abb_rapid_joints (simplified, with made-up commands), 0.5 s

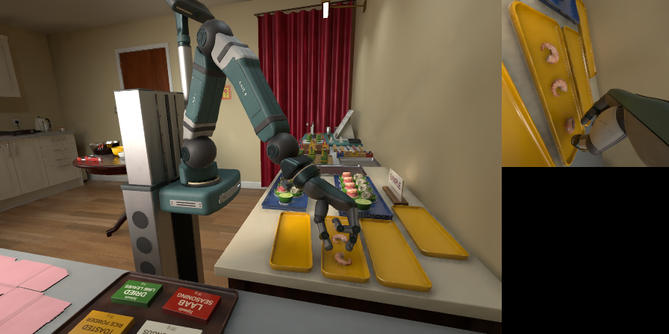R joints 28 16 132 -16 -49, 496 -250 40, 8 -56 -83, 99 15 0, 12, tips 15 28 124, 16 66 125, 6 43 74. Torso joints 519. Base. Camera 465 -730 314, -29 93 -23, 96 29 -4
MoveAbsJ [28.0,15.6,131.7,-15.8,-48.8], v10, fine, tool0;
g_MoveTo 11.9;
Set_thumb [15.4,27.7,124.4];
Set_index [15.6,66.1,125.2];
Set_middle [5.9,43.1,74.0];
Set_torso [519.4];
Set_base [0.0,0.0,0.0];

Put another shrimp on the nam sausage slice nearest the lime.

MoveAbsJ [20.4,12.1,136.3,-17.0,-49.1], v150, fine, tool0;
g_MoveTo 26.8;
Set_thumb [14.5,17.6,124.4];
Set_index [14.8,76.1,125.2];
Set_middle [5.7,43.4,73.7];
